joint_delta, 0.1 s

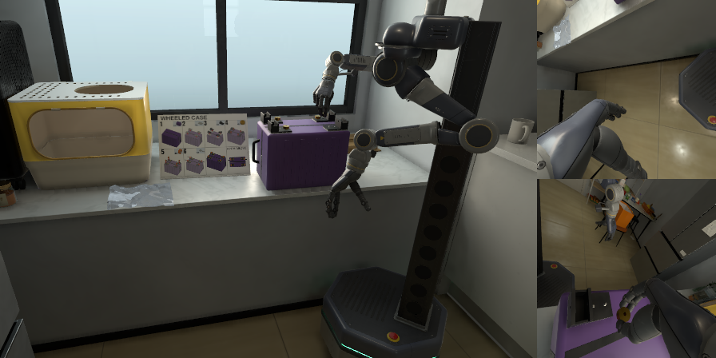R joints 58 76 -88 98 106 -72 -59, 418 -148 1000, 2 0 -100, -7 100 0, 20, tips 16 30 124, 24 64 125, 6 65 125, -10 43 55, -22 41 51. L joints -13 -57 17 129 0 -63 -1, 128 305 812, -44 26 -86, -90 -4 44, 96, tips 15 12 123, 21 -106 124, 4 -106 125, -13 -107 122, -28 -104 102. Torso joints 638. Base. Camera -150 1357 1392, 44 -80 -41, -87 -50 3

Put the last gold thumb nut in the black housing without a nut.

R494487482529501484471485t501511497i498494498m500495498r500500500l501500500 L500500500501500499500500 B500500500
